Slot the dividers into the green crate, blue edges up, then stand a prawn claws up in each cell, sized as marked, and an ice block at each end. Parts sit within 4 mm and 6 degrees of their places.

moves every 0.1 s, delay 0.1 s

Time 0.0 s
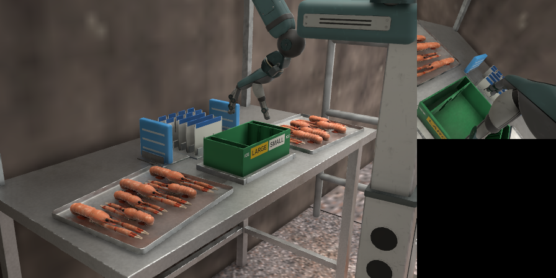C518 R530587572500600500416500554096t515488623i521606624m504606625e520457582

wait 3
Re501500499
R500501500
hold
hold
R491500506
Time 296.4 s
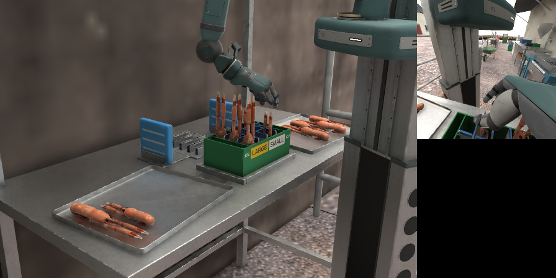C518 R544581576543580542569500428019t515523625i516571626m506544574e524456570

R496473498501500501500
R491462494503499504500i499501500
R486456489505498507500
R477460481507497511500
R469468474509497515500
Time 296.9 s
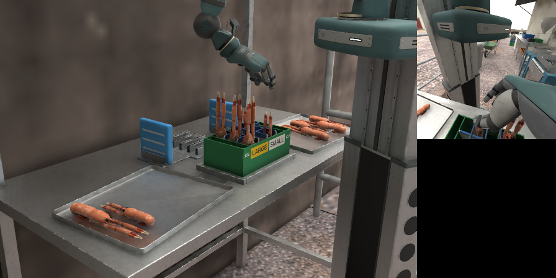C518 R537562572533581549570513430022t515522625i515572626m506544574e535438563

R464479469509499519500
R461489466508501521500
R459496466506503521500
R458500468504505522500
R457501469502507522500
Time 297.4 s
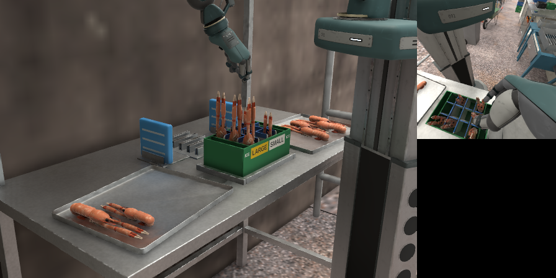C518 R515556554504580560556547432022t515522625i515572626m506544574e544429550

R457501470500509522500
R456501470498510522500
R455501470497511522500
R455501470495513521500
R455501469494515520500
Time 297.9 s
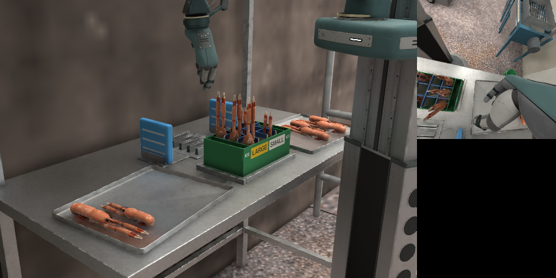C518 R491555537485580558520560423022t515522625i515572626m506544574e545430544

R456501468492516519500
R456501468491516518500
R456501468489517517500
R455501468488517517500
R455502469486517516500
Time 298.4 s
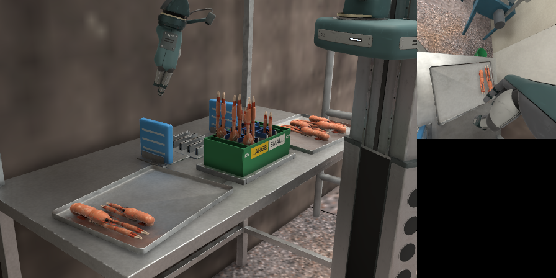C518 R467555519476583550477545414022t515521625i515572626m506544574e541435539

R456504469485516515500
R457510470485515514500
R458518471485513513500
R463529475486511511500
R469539480488509509500
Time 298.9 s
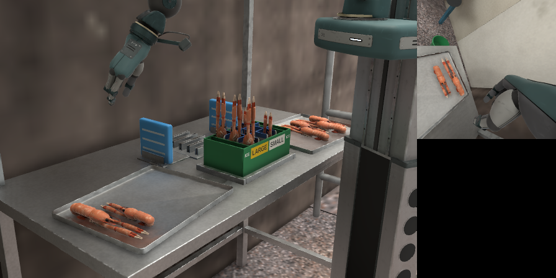C518 R444562503467588535447513416022t515521625i515572626m506544574e532449533

R477548486491506507500
R485554490494504505500
R493557495496502503500
R498557499498501502500
R503556502
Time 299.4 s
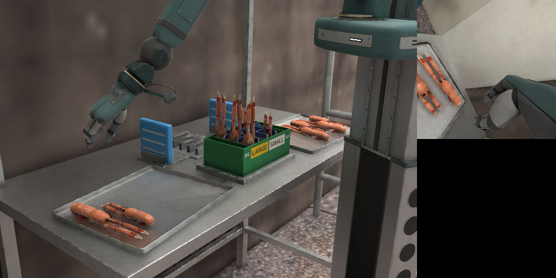C518 R436589498463589528441501420022t515521625i515572626m506544574e523473529

R506553503
R506542503
R505529502
R504515502
R502505501
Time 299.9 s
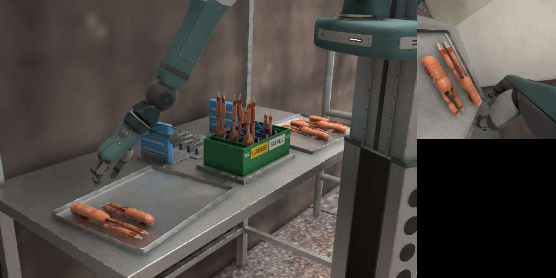C518 R439608499463588528441500420022t515521625i515572626m506544574e521489528

hold
hold
R500510500
R501520501
R502526502499501500500
R501526501499501500500
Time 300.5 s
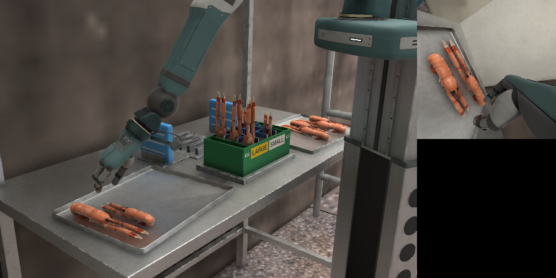C518 R439614499463588528440500420022t515521625i515572626m506544574e521495528

R501522501
R501517500
R500513500
R500511500
R500507500
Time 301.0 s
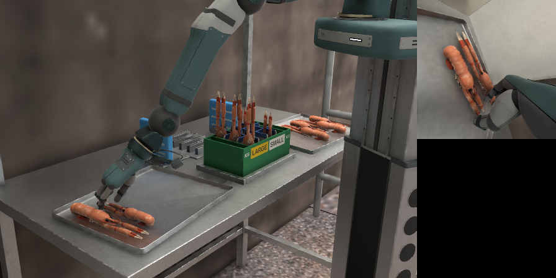C518 R439624499463589528440500420022t515521625i515572626m506544574e522505529

hold
R501501500
Rt500507500i500493500
hold
Rt501507499i500493499
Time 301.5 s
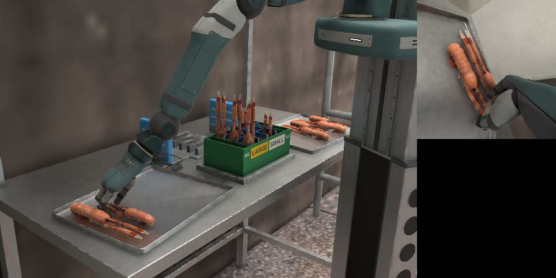C518 R439625499463589528440500420016t514525625i515568626m506544574e522506529

Rt501507499i501492499
Rt501503499i501496499
Rt501507498i501493498m500500498
Rt501507498i501492498m500500497
hold
Rt500505499i500495499m500500497
Rt500504499i500496499m500500497
Rm500500497
hold
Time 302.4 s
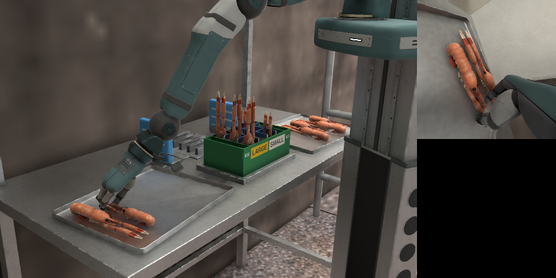C518 R440625499463589528440500420012t514528624i515565625m506544569e522506529

R499497500
R499492500
R500484499500500499500
R501476497
R505467495499501498500
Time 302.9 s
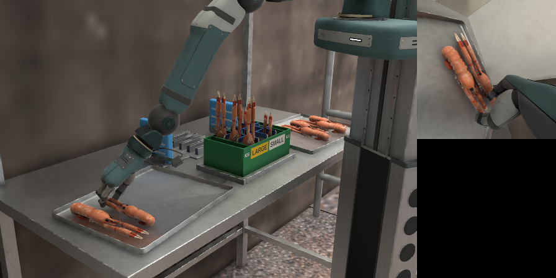C518 R440619499464589528440500420012t514528624i515565625m506544568e521499528

R509461493497502497500
R515459490496503496500
R521459487496503495500
R526461483496502494500t501505499i501495499m500500499
R528463479497501494500t501506499i501494499
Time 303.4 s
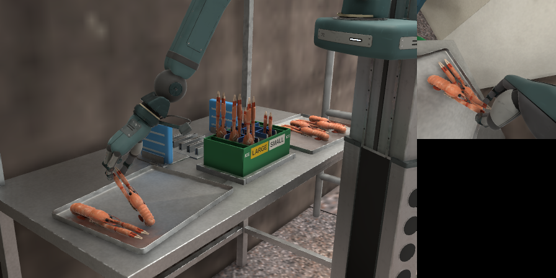C518 R449598492471593523437499423012t515528624i515565625m506544568e524475525

R527462478497500495500i501493499m500500498
R524459479498498497500t501507499m500500498
R517455482i501493498m500500498
R512452485500498499500
R506449489500498499500m500500499
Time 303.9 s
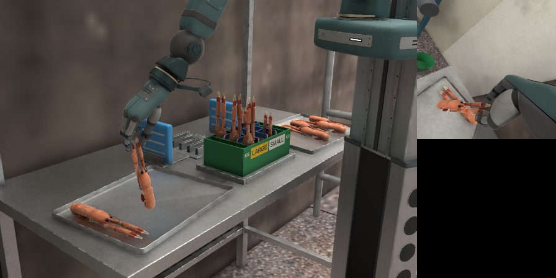C518 R460575482475595519439500421011t515528624i515564625m506544566e534453523

R502447493
R500446497
R500446500
R504448504502498499500
R507451508505497498500
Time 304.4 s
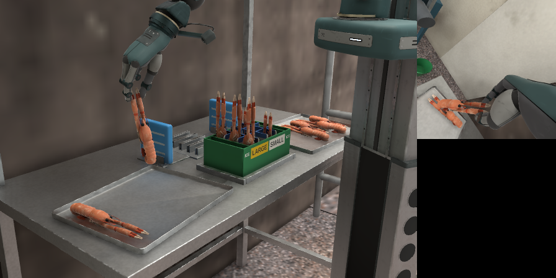C518 R462547481475595520440501420011t515528624i515564625m506544565e545436528

R513458515508494497500
R518467523512491496500
R523478531516486494500
R527488537518483492500
R529496541519480490500
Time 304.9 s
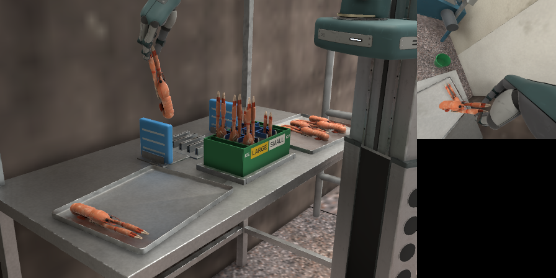C518 R472531495477590537459525412011t515528625i515564625m506544565e556424536

R530500544519478488500
R530501545518478487500
R530501546516478485500
R530502546514479484500
R529502546512480483500
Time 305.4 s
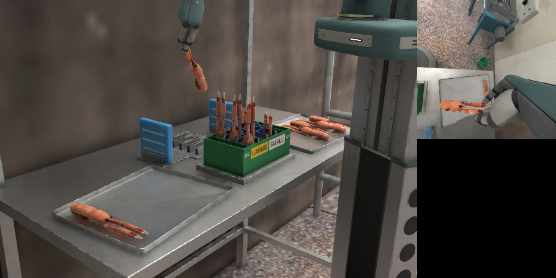C518 R489530519478581554504556417011t515528625i515564625m506544565e561419543

R529502546510482481500
R529501546508484479500
R529501546506487477500
R529501545504490476500
R529501544501492476500
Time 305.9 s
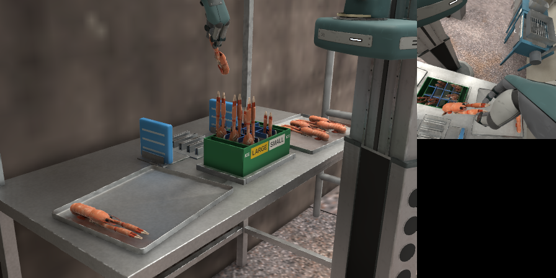C518 R505531544493580559548555431011t515528625i515564625m506544565e560419549

R529501543499494476500t499507498m500500499
R529501544497496475500
R529502543495498475500
R526506541493501476500
R523512537492502479500
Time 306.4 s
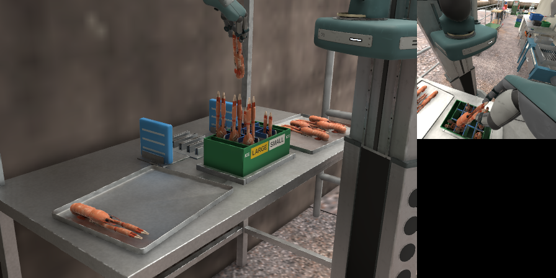C518 R522531568524582552570523432011t514528624i515564625m506544564e551423559

R518520529492503483500
R515525521493502488500
R510526513495502492500t502506499i501495499
R506522506498501496500t502505499i501496499m500500501
R503516501i500496499m500500502
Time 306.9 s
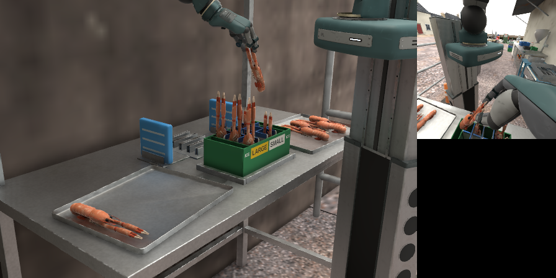C518 R530543578543580542569500428011t514528624i516565625m506544564e540433568

R501509500500500500500t501504499i500497499m500500503
R500504500
R500501500i500496499
hold
hold
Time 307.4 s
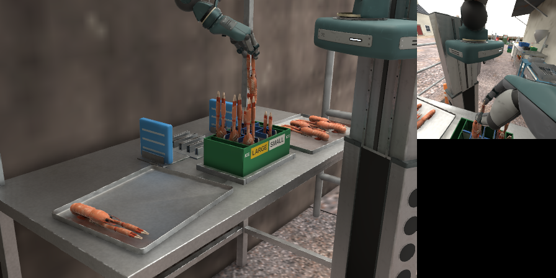C518 R530545578543580542569500428011t515528624i515565625m506544567e538435568

R501500500499500500500
R502500502498499501500
R504500504496498503500
R506502505495497505500
R507507506494497506500
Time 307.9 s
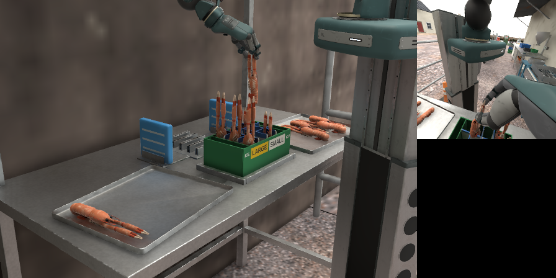C518 R531546580539584538571499430011t515528624i515565625m506544567e540433569

R506512506494496506500
R505519505495497504500
R503524503497498503500
R502525501
R501521500
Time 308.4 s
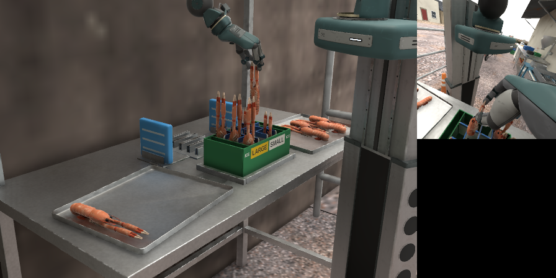C518 R533557582531589533574499433011t515528624i515565625m506544567e538436572

R500515500
R500508500t500503499
R500503500i501495499m500500501
hold
hold
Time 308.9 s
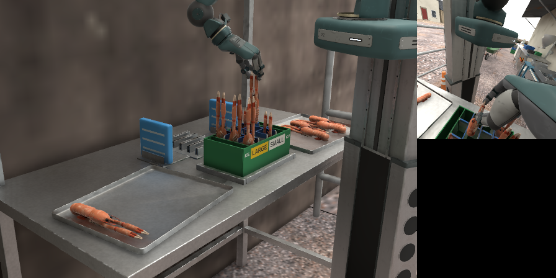C518 R533561581531589533574500433012t515528624i515565625m506544567e536439573

R500502499499499500500
R500506499
R499511498500499500500
R498516497500499500500
R498524497500499500500
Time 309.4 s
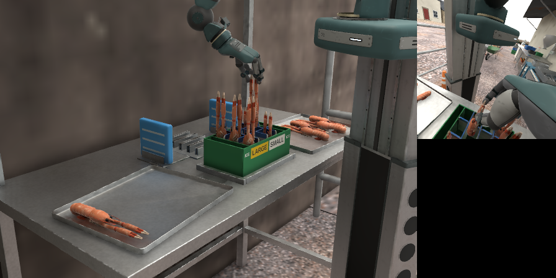C518 R533566581531589533575499434012t515528624i515565625m506544568e533442572

R499532497500499500500
R500538498
R500540500
R500534501t500505499
R500526501i500495499
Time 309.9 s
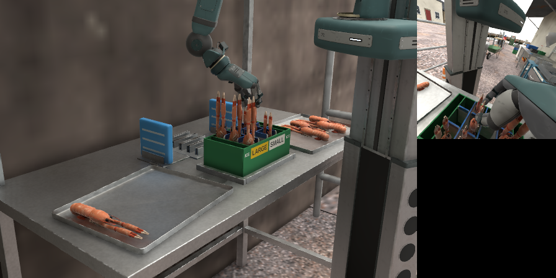C518 R533585580531589534576498435012t514528624i515565625m506544568e524458573

R500519500t501506499i501494499m500500499
R500513500t501507499i501493498m500500498
R500506500t501505499i501494498
Rt500503499i500496499
Rt500504499m500500501
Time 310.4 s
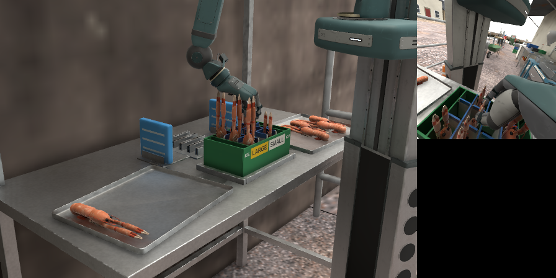C518 R533591580530589534576499435011t515528624i515564625m506544566e522462574

R500501499500500500500t500505499i500496499
Rt500506499i501495499
R500501500t500507499i501494499m500500499
R501501502499500499500
R501501503t500504499i501495499
R500501502499500500500t500501500i500498500m500500501
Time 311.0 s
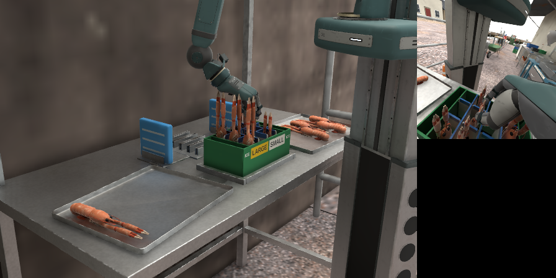C518 R533591580530589533576498435011t516529624i516565625m506544566e522462574

Rt500498500i500501500
R500501500t500497500i500503500
hold
hold
Ri500501500m500500502
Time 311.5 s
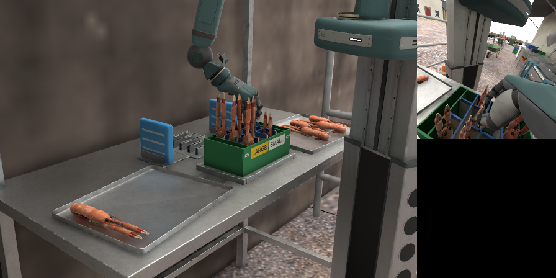C518 R533591581530590532576498435015t516526624i516568625m506544567e522462575

Rt500499500m500500504
R500498499i499501500m500500505
R500490499i499501500m500500502
R500480499m500500502
R498470494500498500500m500500502
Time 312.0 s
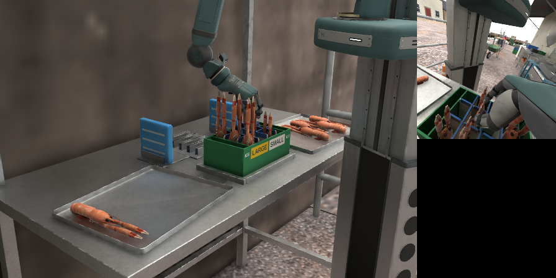C518 R533588581530590533576498435017t515525624i515569626m506544571e523459574

R496463488500495499500
R495462480500492499500m500500502
R495465475500490500500
R497472478500491500500
R499481484500493499500
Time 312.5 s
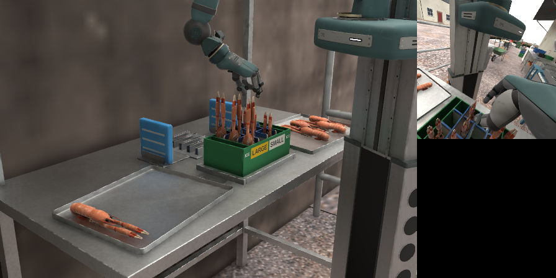C518 R530569572525590536584499446017t515525624i515569626m506543574e531444563

R500490493
hold
hold
hold
hold
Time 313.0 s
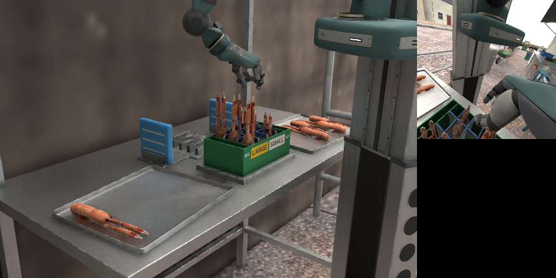C518 R530566569524589537586498449017t515525624i515569626m506543574e532442561

hold
hold
hold
hold
hold
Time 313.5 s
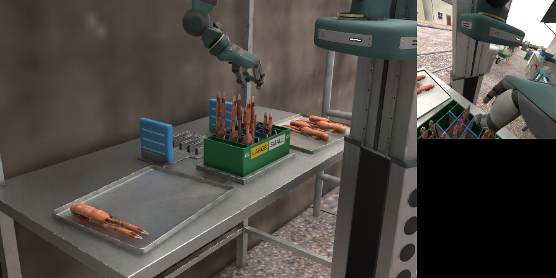C518 R530566569524589537586498449017t515525624i515569626m506543574e532442561

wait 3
B500500496
B500500491
B501500483
B501500477
B501500470
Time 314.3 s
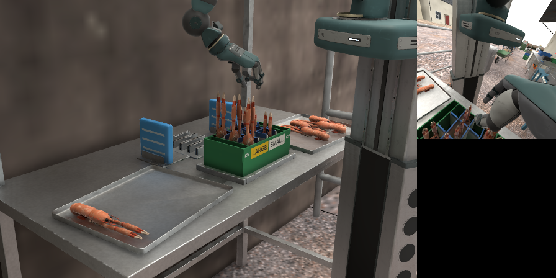C518 R530566571526589537584498446017t515525624i515569626m506543574e531442564

B502500464
R500500501 B503500459
B503500453
B503500447
B503500442
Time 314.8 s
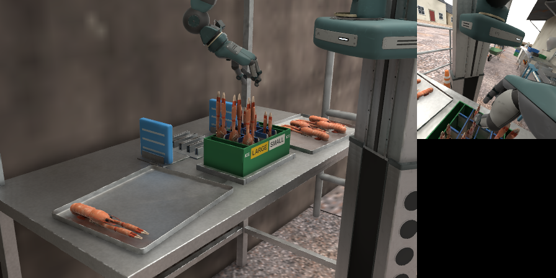C518 R531566584531589532575498434017t515525624i515569626m506543574e531442577

B504500437
B504500433
B505500428
B505500425
B505500421
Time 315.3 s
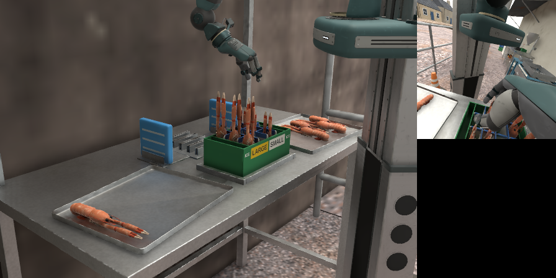C518 R536566603538590524557498418017t515525624i515569626m506543574e535442597

B505500418
B505500416
B505500414
B505500413
B506500413
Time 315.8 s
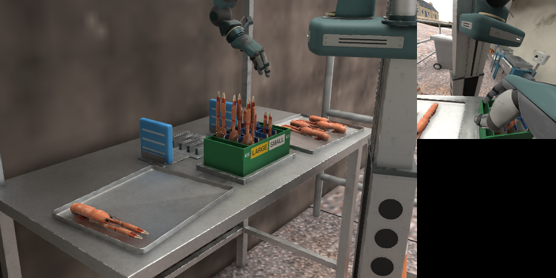C518 R549566624543590511530498404017t515525624i515569626m506543574e546442619

B506500413
R500500500500500500500 B506500412
B505500413
R501500500 B505500415
B505500417
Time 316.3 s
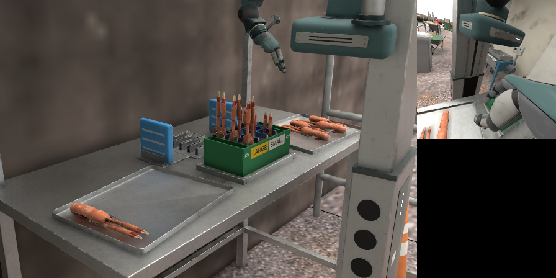C518 R569566641544590497498498400017t515525624i515569626m506543574e564442638

B505500419
B505500422
B505500426
B505501430
B504501435
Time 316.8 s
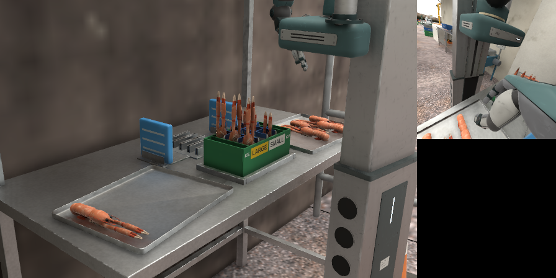C518 R590566651542590484470498405017t515525624i515569626m506543574e584442648

B504501439
B504501444
B504501450
B503501456
B503501462
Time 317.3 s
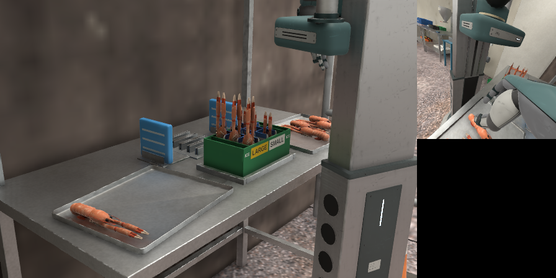C518 R607566654537590476450498413017t515525624i515569626m506543574e600442652

B502501469
R499500500 B502501475
B502501482
B501501488
hold
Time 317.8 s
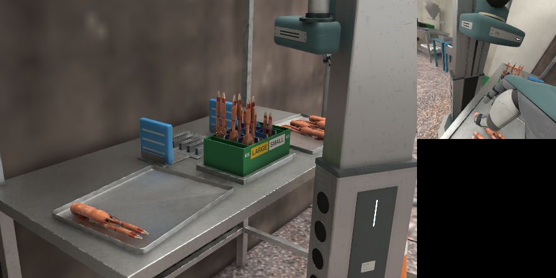C518 R615566654535590472442498419017t515525624i515569626m506543574e607442653

B496501497
B487501493
R500499499 B475501488
B464501488
B455501485
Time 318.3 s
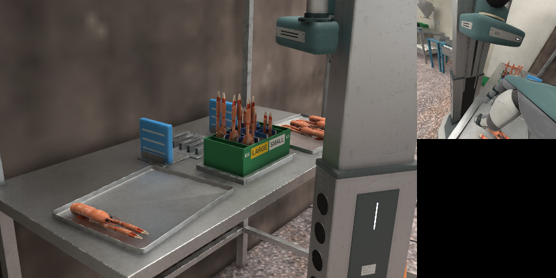C518 R621566646533589470437497422017t515525624i515569626m506543574e614442643

B447501479
B440501473
B436501469
B434501466
B434501464
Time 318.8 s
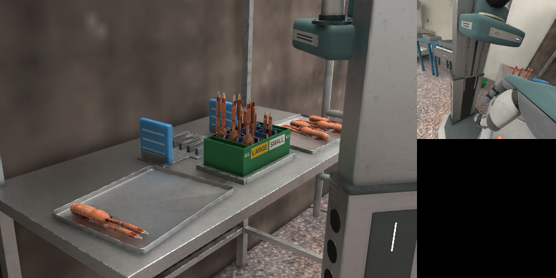C518 R637566613530590467428498430017t515525624i515569626m506543574e630442610

B436501464
B439501466
B444500468
B452500472
B461500476
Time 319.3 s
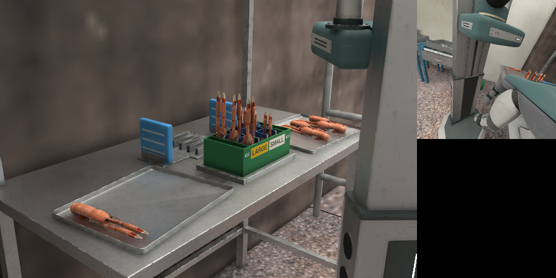C518 R649565576525590463420498440017t515525624i515569626m506543574e642442575

B471499481
B482499488
hold
B499499499
B501499507
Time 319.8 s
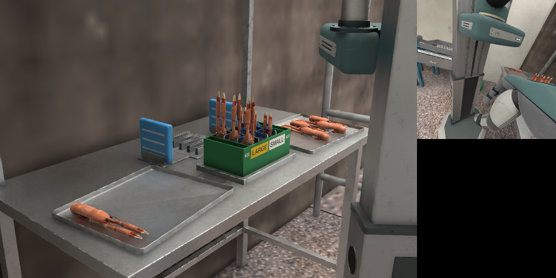C518 R652565563523590462417498444017t515525624i515569626m506543574e644442566

B501499516
B501499525
R499500500 B501499533
B502499540
B503499546
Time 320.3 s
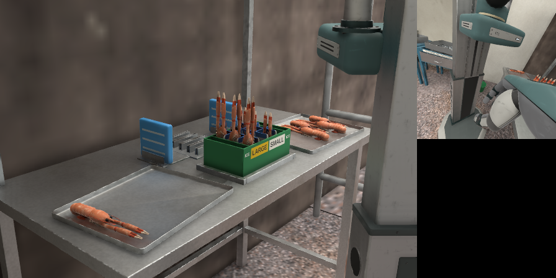C518 R646566567526589464422498437017t515525624i515569626m506543574e636442569

B503499552
B502499558
B502499564
B503499568
R499500500 B504499572
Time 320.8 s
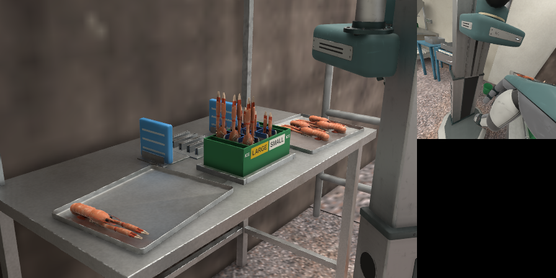C518 R628566573534589470437498422017t515525624i515569626m506543574e618442573

R499500500500499500500 B504499576
B504499580
B504499582
B504499584
B504499585
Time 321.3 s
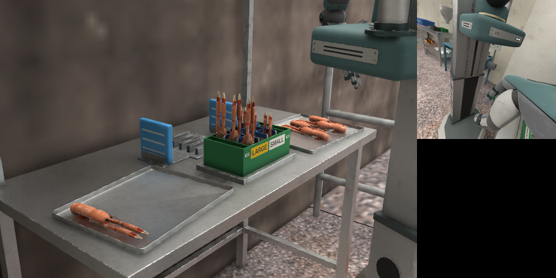C518 R603566576541590482463498407017t515525624i515569626m506543574e592442573

B504499586
R500500500 B505499586
B505499585
B505499584
B504499582
